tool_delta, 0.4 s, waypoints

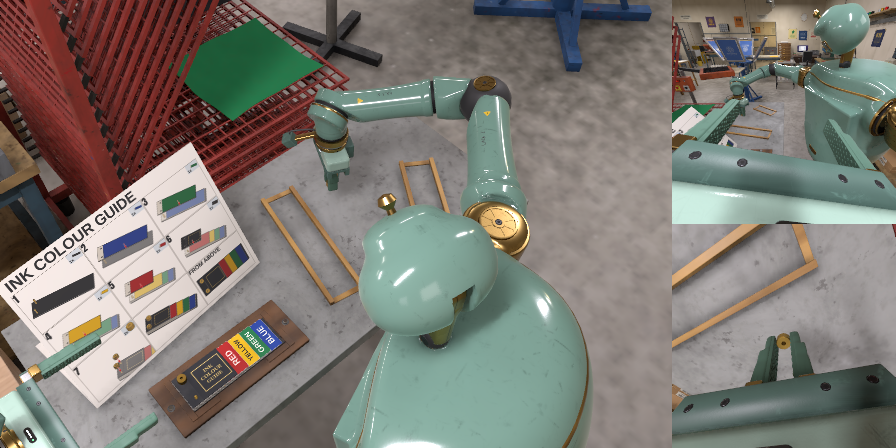R -6 1127 959, 0 100 0, -29 0 96, 17. L -255 763 334, 74 7 67, 64 23 -73, 110. Base. Camera 1201, 0 80 60, 100 0 0

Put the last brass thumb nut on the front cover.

R589413499500500449483 L500500500 B500500500
